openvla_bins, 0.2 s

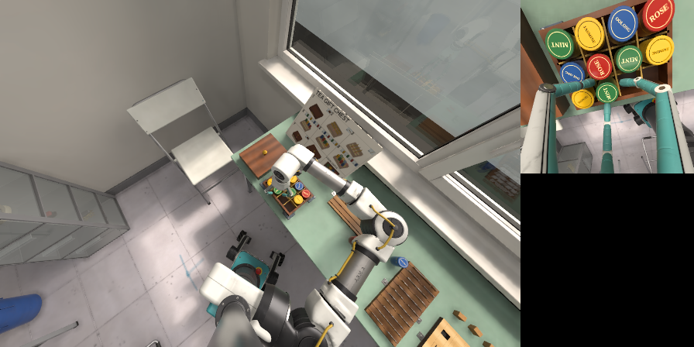R 89 86 883, 0 36 93, -13 92 -36, 55, tips 0 -34 199, 29 17 200, -29 17 199. Base. Camera 907, 0 -36 -93

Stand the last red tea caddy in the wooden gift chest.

128 124 119 128 128 128 81 128 128 128 128 128 128 128 128 128 128 128 128
